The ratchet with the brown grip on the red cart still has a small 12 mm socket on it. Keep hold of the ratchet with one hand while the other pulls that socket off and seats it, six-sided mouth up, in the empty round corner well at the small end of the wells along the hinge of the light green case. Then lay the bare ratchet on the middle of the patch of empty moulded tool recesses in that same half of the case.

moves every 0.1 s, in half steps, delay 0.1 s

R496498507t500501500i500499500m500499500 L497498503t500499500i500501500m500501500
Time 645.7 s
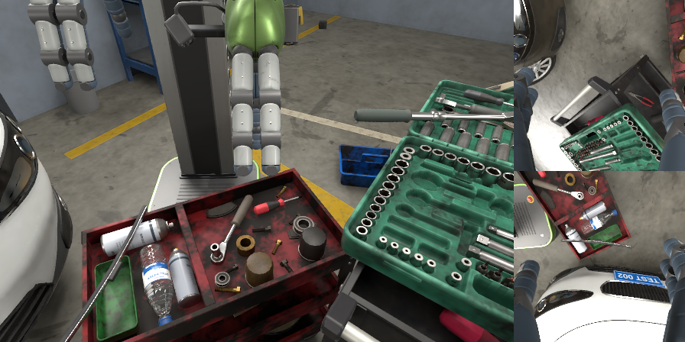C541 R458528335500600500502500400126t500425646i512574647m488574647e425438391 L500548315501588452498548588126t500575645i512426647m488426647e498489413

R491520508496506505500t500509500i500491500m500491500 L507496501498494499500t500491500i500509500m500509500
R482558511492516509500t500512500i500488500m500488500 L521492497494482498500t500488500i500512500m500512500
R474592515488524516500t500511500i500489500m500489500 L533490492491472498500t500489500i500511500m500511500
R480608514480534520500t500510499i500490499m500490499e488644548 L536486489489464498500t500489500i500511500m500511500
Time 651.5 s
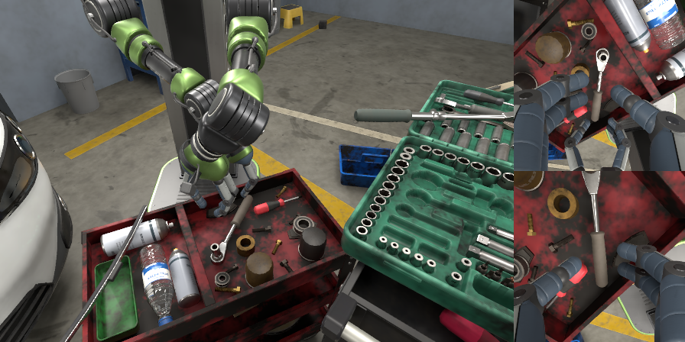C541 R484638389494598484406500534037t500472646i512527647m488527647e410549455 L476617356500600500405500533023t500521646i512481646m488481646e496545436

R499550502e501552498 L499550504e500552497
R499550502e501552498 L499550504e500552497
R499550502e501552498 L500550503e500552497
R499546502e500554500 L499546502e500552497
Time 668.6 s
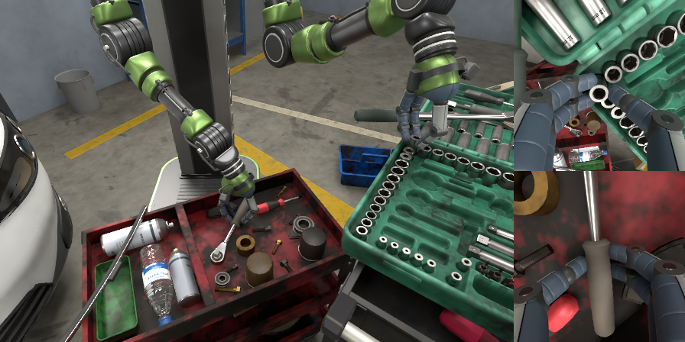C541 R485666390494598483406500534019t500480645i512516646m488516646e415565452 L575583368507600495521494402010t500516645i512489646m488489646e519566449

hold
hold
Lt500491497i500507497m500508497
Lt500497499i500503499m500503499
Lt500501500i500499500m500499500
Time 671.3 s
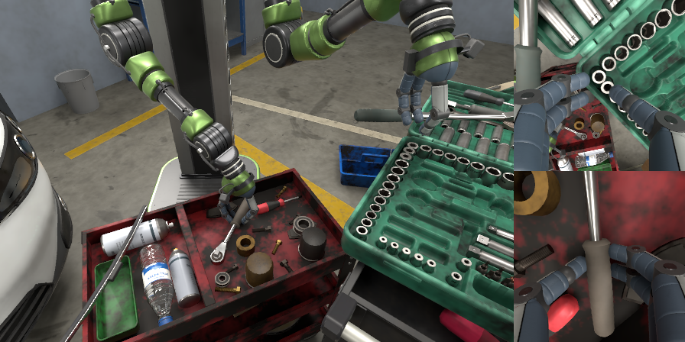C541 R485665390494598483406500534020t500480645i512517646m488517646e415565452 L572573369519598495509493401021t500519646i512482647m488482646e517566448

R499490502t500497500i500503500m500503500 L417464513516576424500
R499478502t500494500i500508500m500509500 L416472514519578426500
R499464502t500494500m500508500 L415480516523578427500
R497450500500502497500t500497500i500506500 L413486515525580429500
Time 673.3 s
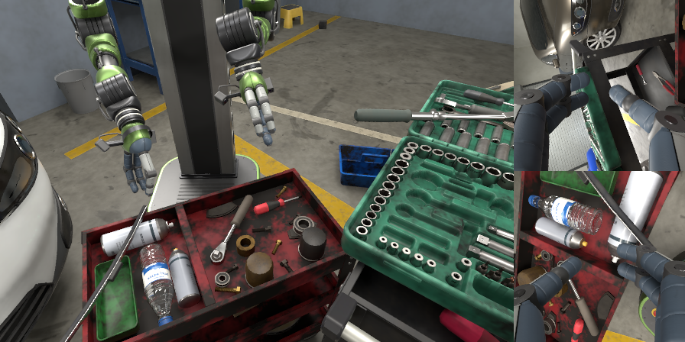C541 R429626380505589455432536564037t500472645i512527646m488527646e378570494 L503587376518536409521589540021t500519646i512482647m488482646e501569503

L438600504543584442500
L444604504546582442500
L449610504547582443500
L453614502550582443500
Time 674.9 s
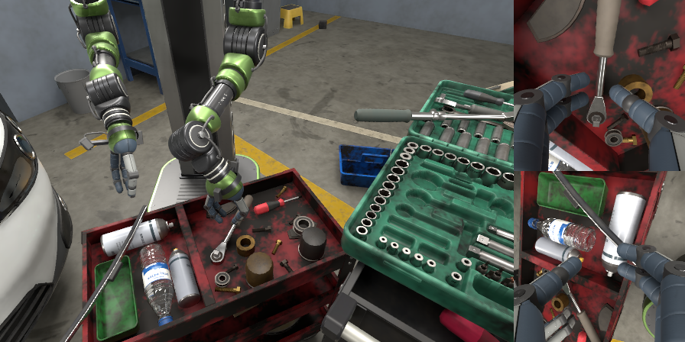C541 R422626379501588453436537568037t500472645i512527646m488527646e378570496 L480651378500600501594500466021t500519646i512482647m488482646e492571462

hold
hold
R502500501
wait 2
R500500500
hold
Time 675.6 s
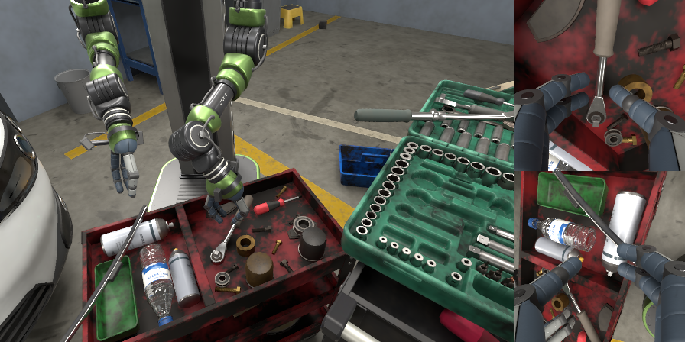C541 R422626379501588453436537568037t500472645i512527646m488527646e378570496 L480651378500600500594500466021t500519646i512482647m488482646e492571462

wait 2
L500530500
L501560498
L503572500
L501562498
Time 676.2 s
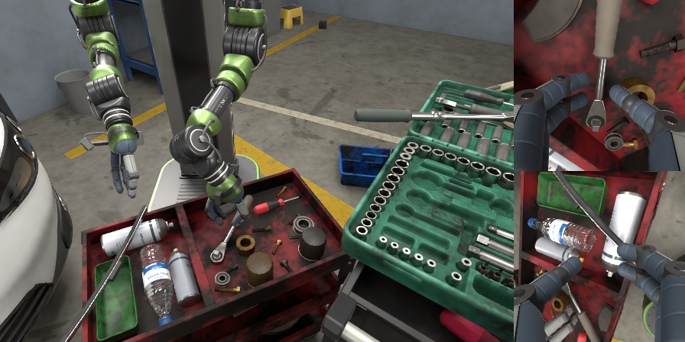C541 R422626379501588453436537568037t500472645i512527646m488527646e378570496 L480656378500600501594500466021t500519646i512482647m488482646e491571460

L502548501
L499536502
L500522503
hold
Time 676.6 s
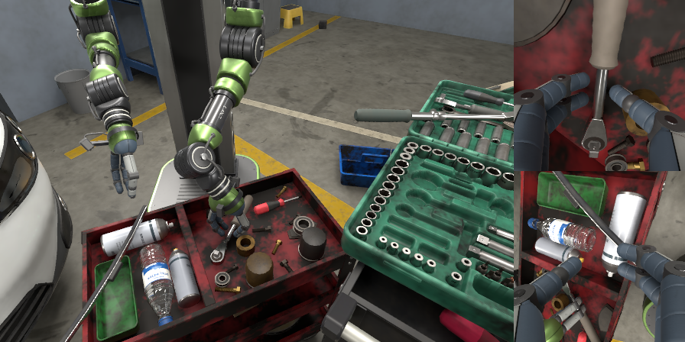C541 R422626379501588453436537568037t500472645i512527646m488527646e378570496 L481664377500600501594500466021t500519646i512482647m488482646e490570456

hold
hold
L500500500t500496500i500504500m500503500
L500496500t500495500i500505500m500504500
Lt500495500i500505500
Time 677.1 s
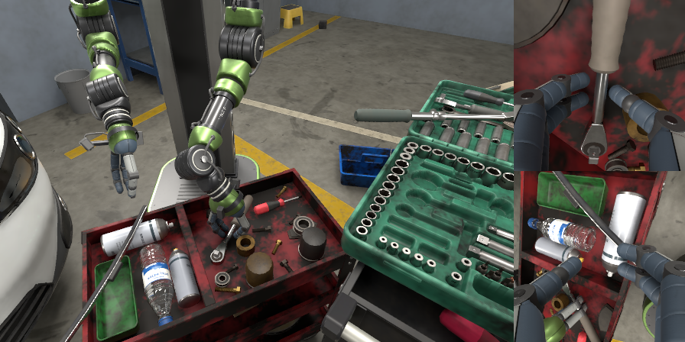C541 R422626379501588453436537568037t500472645i512527646m488527646e378570496 L481666378500600500594500466020t500519646i512482647m488482646e489570455

R502498501 Lt500495500i500505500m500504500
Lt500499500i500505500m500504500
Li500505500m500504500
Lt500500499i500501500m500504500
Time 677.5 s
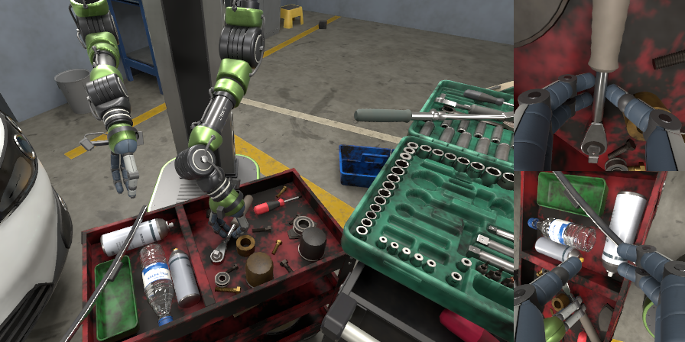C541 R423626379501588453436537568037t500472645i512527646m488527646e378570496 L481666377500600500594500466012t500515646i512487647m488486646e490570455

Lt500497499i500501499m500500499
Lt500487495i500508496m500507497
Lt500478490i500516493m500514494
Lt500472485i500521490m500520491
Li500521490
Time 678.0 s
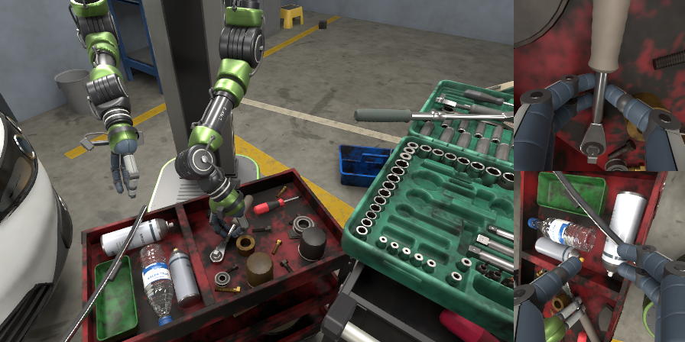C541 R423626379501588453436537568037t500472645i512527646m488527646e378570496 L481666377500600500594500466007t500513645i512489646m488488646e490570455

Lt500475486
Li500521490
L500492500t500476487
hold
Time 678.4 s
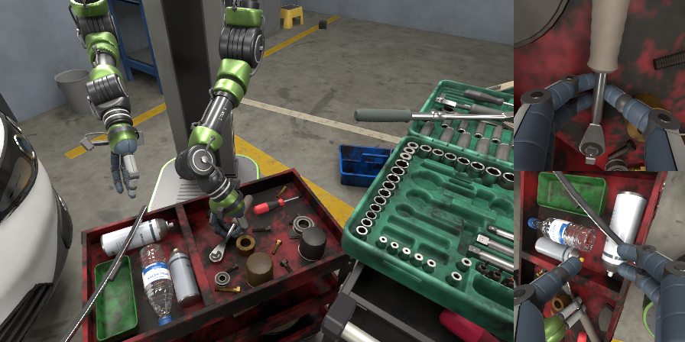C541 R423626379501588453436537568037t500472645i512527646m488527646e378570496 L481666377500600500594500466006t500512644i512489646m488489646e490570455

hold
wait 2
L502492501
L502488501
L502480501
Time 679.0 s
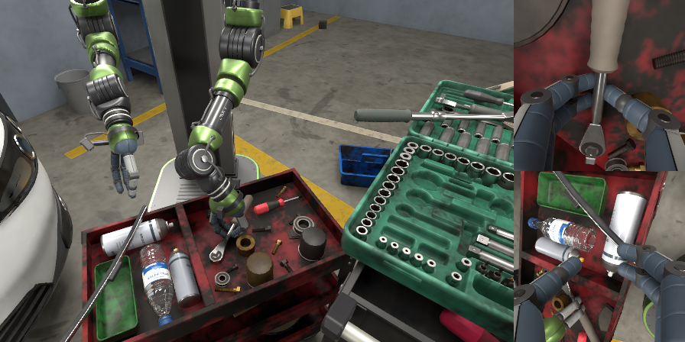C541 R423626379501588453436537568037t500472645i512527646m488527646e378570496 L481666377500600500594500466006t500512645i512489646m488488646e490570455

L499474502m500520490
L499464502
L499452502
L500436500
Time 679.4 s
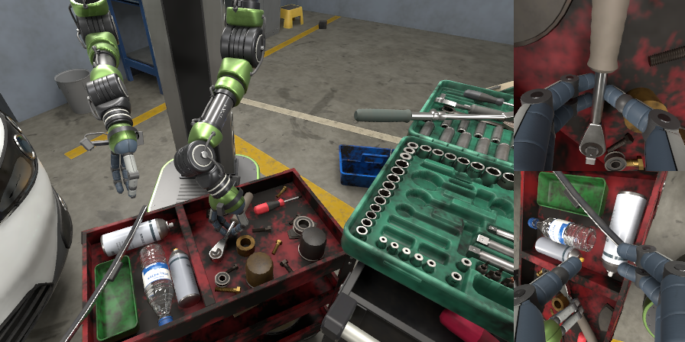C541 R423626379501588453436537568037t500472645i512527646m488527646e378570496 L481662377500600500594500466006t500512645i512489646m488489646e490570457

L500426500
L500420503
L500424503
L499444502
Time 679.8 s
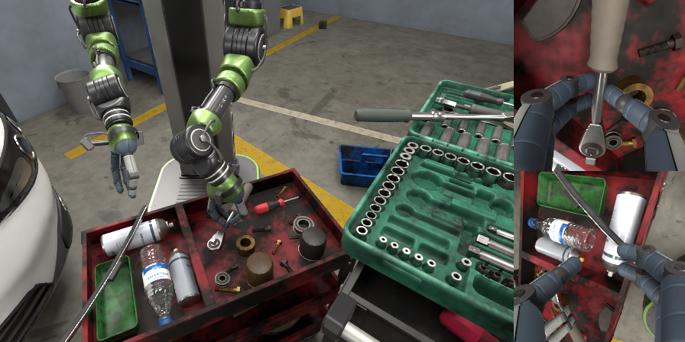C541 R423626379501588453436537568037t500472645i512527646m488527646e378570496 L481652377500600500594500466006t500512645i512489646m488489646e492571461

hold
hold
hold
L500494500
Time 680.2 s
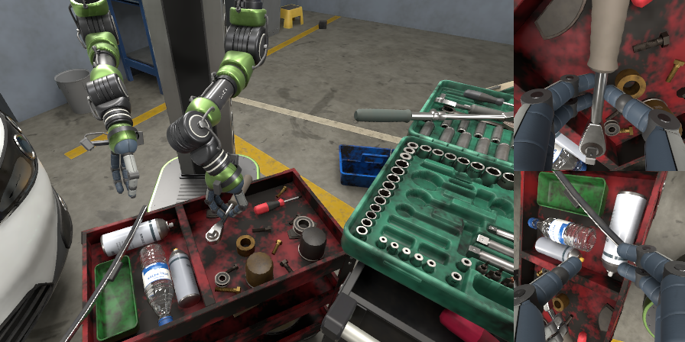C541 R423626379501588453436537568037t500472645i512527646m488527646e378570496 L481645377500600500594500466006t500512645i512489646m488489646e492572463

hold
L502484501498502499500
L503466500
L504438501500504500500
L506412500500506500500
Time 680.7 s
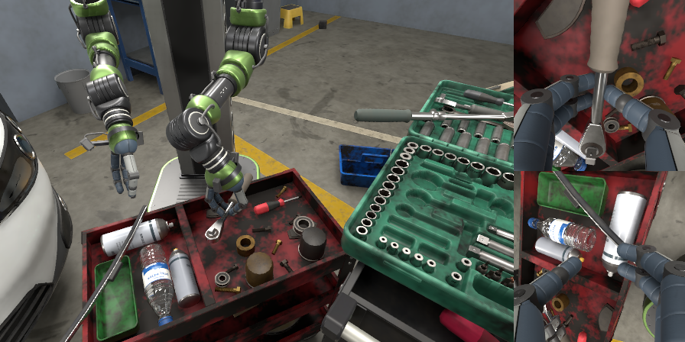C541 R423626379501588453436537568037t500472645i512527646m488527646e378570496 L481643377500600500594500465006t500512645i512489646m488489646e492572463

L511390499500508500500
L517378499500510500500
L527372497500510500500t500477488i500522489m500521490
L532372494500510500500
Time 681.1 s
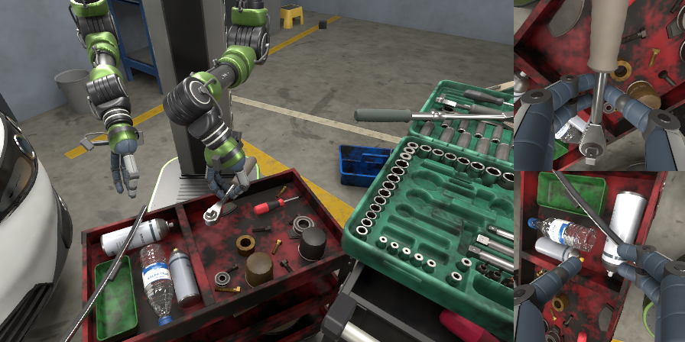C541 R423626379501588453436537568037t500472645i512527646m488527646e378570496 L483625377500600500592500461006t500512645i512489646m488489646e493572466

L539372492500510500500
L546376490500510500500
L554380486500512500500
L561384482501512498500
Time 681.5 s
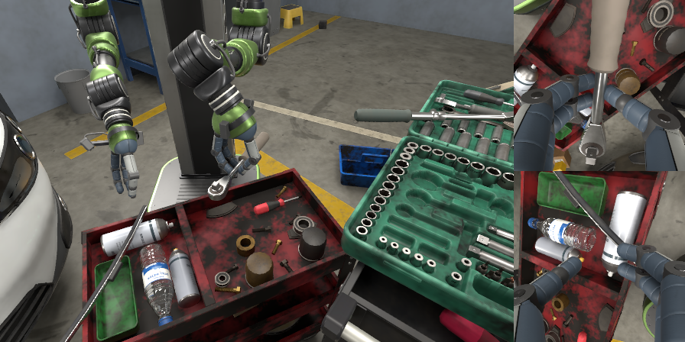C541 R423626379501588453436537568037t500472645i512527646m488527646e378570496 L490604375500600500590500456006t500512645i512489646m488489646e494572464

L568388477501512498500
L575394475500512500500
L582402470500512500500
L588410466498512499500
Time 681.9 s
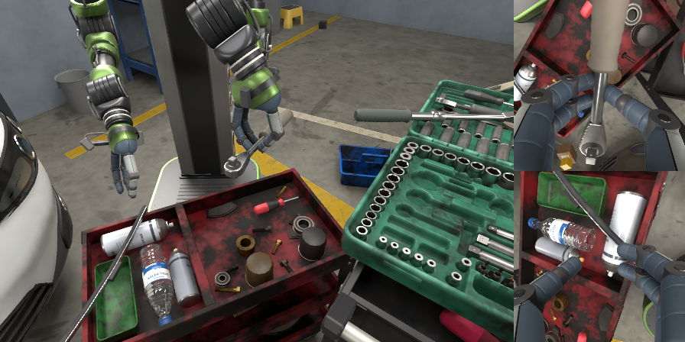C541 R423626379501588453436537568037t500472645i512527646m488527646e378570496 L501587371500600500586500449006t500512645i512489646m488489646e495571457

L594416459498512499500
L599424456498512499500
L600432452500512500500
L604442447500512500500
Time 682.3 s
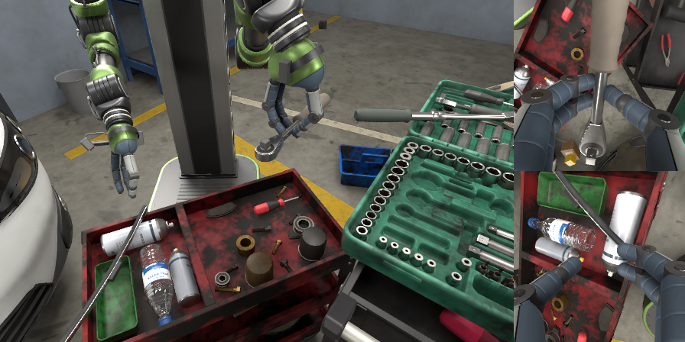C541 R423626379501588453436537568037t500472645i512527646m488527646e378570496 L517574364500600500582500443006t500512645i512489646m488489646e498568446

L607450444498514499500
L607458442498514499500
L608468437498514499500
L607476434498514499500
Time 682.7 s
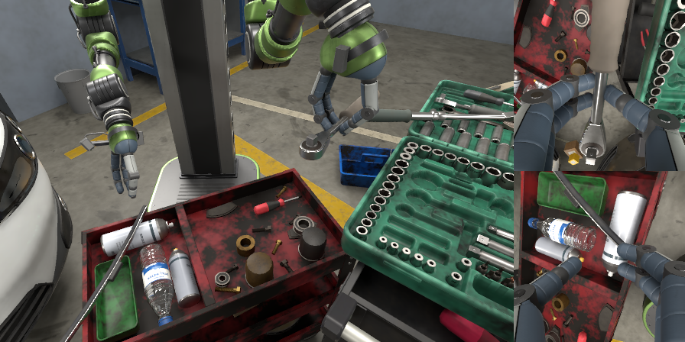C541 R423626379501588453436537568037t500472645i512527646m488527646e378570496 L535566354500600500578501437006t500512645i512489646m488489646e506562434

L607488432498514499500
L606498430498514499500
L600514431498516499500
L594532431498518499500
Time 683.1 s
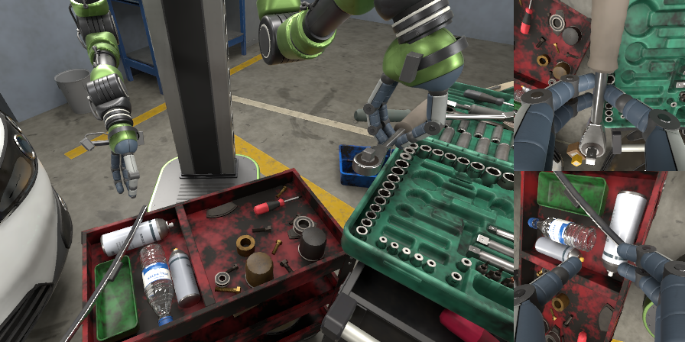C541 R423626379501588453436537568037t500472645i512527646m488527646e378570496 L554565342500600501572501431006t500512645i512489646m488489646e515555425

L581546441498518499500
L562556453498516499500
L540556469498514499500
L521550482497512500500
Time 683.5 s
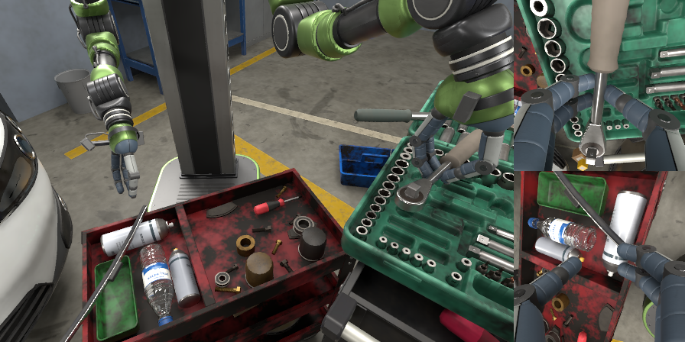C541 R423626379501588453436537568037t500472645i512527646m488527646e378570496 L566573333500600501566501425006t500512645i512489646m488489646e522549419

L509536489497508500500
Lt500478489m500521489
hold
hold
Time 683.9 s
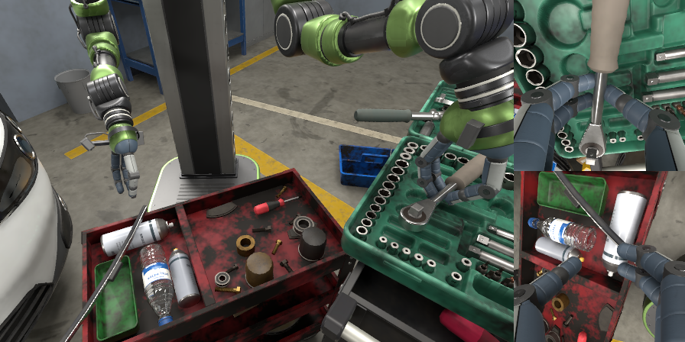C541 R423626379501588453436537568037t500472645i512527646m488527646e378570496 L570580330500600500561500421006t500512645i512490646m488489646e524548419

hold
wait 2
L495494503
hold
hold
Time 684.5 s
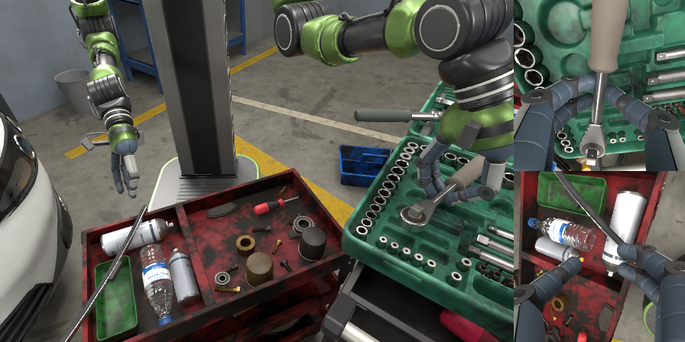C541 R423626379501588453436537568037t500472645i512527646m488527646e378570496 L570581330500600500561500421006t500512645i512490646m488489646e524548419

hold
hold
L497496503501500498500
L497500503504500495500
L497504503504500493500
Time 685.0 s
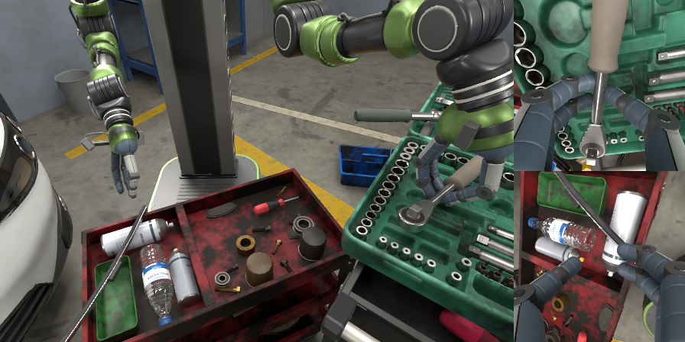C541 R423626379501588453436537568037t500472645i512527646m488527646e378570496 L569581330500600501561500421006t500512645i512490646m488489646e523549419

L497504500505500491500
L497506500504500493500
L497506500504500495500
L497508503503500497500
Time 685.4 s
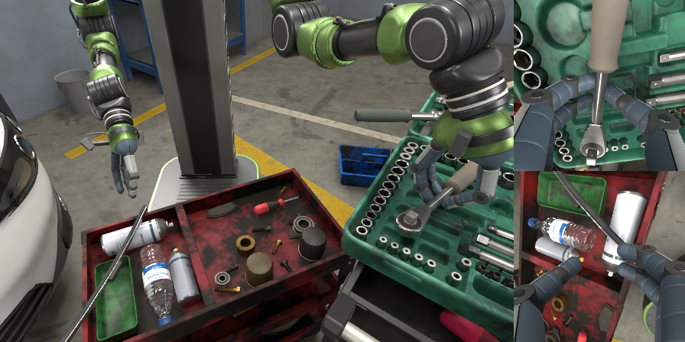C541 R423626379501588453436537568037t500472645i512527646m488527646e378570496 L569583330504600503561500421006t500512645i512490646m488489646e522549419

L497506503
L497506503
L497506503
L497506503
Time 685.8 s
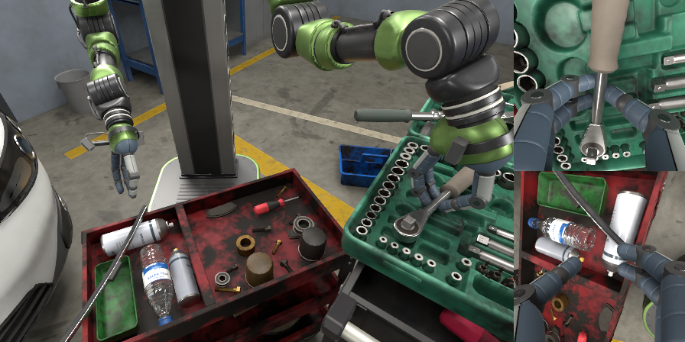C541 R423626379501588453436537568037t500472645i512527646m488527646e378570496 L569585330505600504561500421006t500512645i512490646m488489646e522549419

L499506502
L499508502
L499494502500500500500
hold
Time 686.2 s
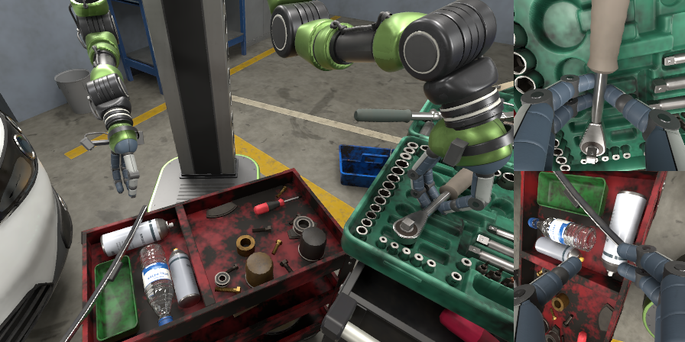C541 R423626379501588453436537568037t500472645i512527646m488527646e378570496 L569586330506600504561499421006t500512644i512490646m488489646e522549419

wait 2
L497494503
hold
L497498503t500484493i500516492m500516492
Lt500495498i500505498m500505498
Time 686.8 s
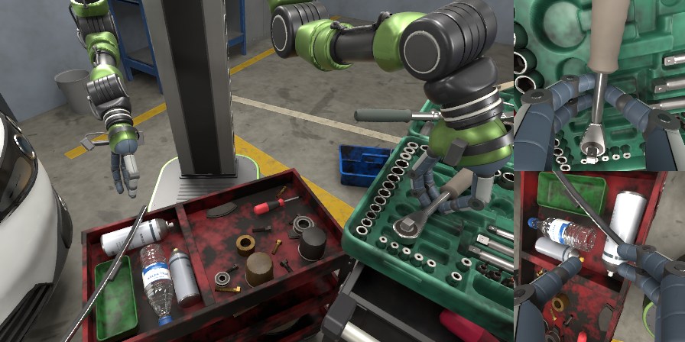C541 R423626379501588453436537568037t500472645i512527646m488527646e378570496 L569586330506600504561500421006t500512645i512490646m488489646e522549419

Lt500501500i500499500m500499500
Lt500502500i500498500m500498500
Lt500503500i500497500m500497500
Lt500504500i500495500m500496500
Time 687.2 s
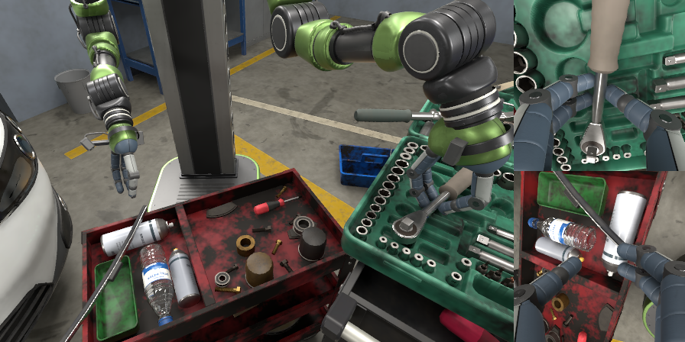C541 R423626379501588453436537568037t500472645i512527646m488527646e378570496 L569586330506600504561500421010t500514645i512488647m488487646e522549419

Lt500508500i500492500m500494500
Lt500508500i500494500
Lt500508501
Lt500506501
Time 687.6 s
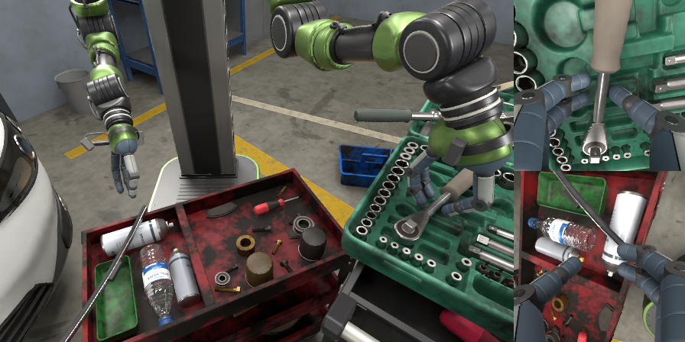C541 R423626379501588453436537568037t500472645i512527646m488527646e378570496 L569586330506600504561500421022t500520645i512481647m488482646e522549419

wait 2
Lt500501500
hold
L499496502t500500501
L499486502t500499501
L500474503501498498500
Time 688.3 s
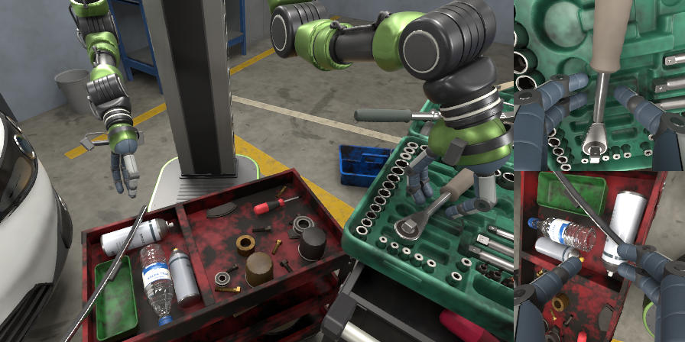C541 R423626379501588453436537568037t500472645i512527646m488527646e378570496 L569586330506600504561500421028t500525645i512480647m488480646e522549419

L499458504501496498500t500497500
L495444509500494500500
L489424519500492500500t500498499
L482406532500490500500
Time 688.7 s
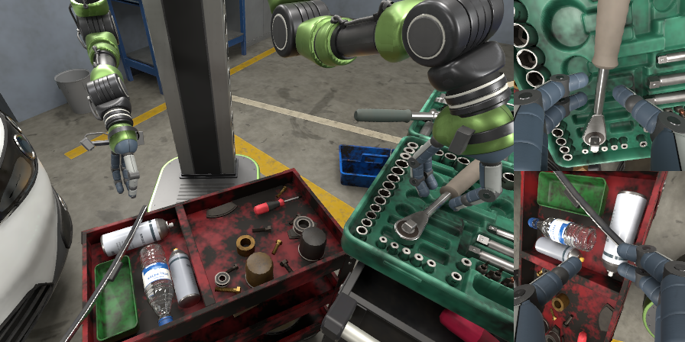C541 R423626379501588453436537568037t500472645i512527646m488527646e378570496 L569580331506600505563500422026t500523646i512480647m488480646e522548418

L472398553498488499500
L466406566500488500500
L473436556500490500500
hold
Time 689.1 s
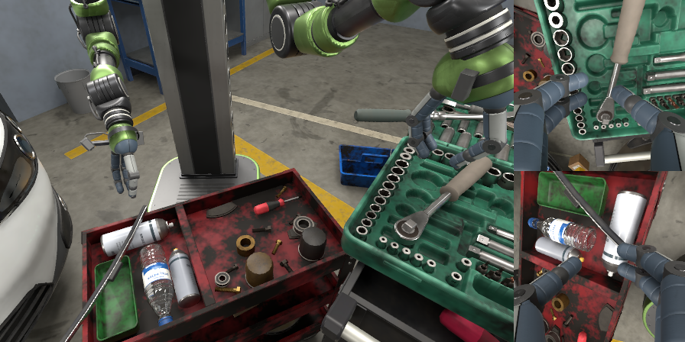C541 R423626379501588453436537568037t500472645i512527646m488527646e378570496 L565565338506600504567499426025t500521645i512480647m488480646e521549419

hold
hold
hold
L499498502
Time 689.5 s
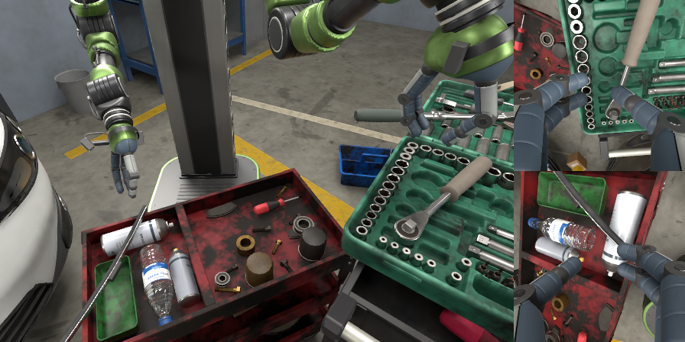C541 R423626379501588453436537568037t500472645i512527646m488527646e378570496 L564561341506600504569499428025t500521645i512480647m488480646e520550420

hold
hold
hold
hold
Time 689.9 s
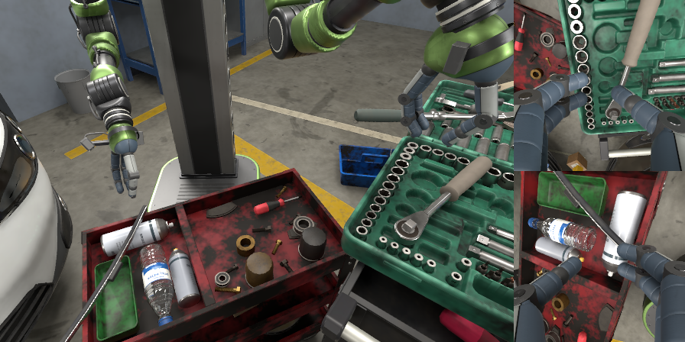C541 R423626379501588453436537568037t500472645i512527646m488527646e378570496 L564561341506600504569499428025t500521645i512480647m488480646e520550420

hold
hold
L500498503
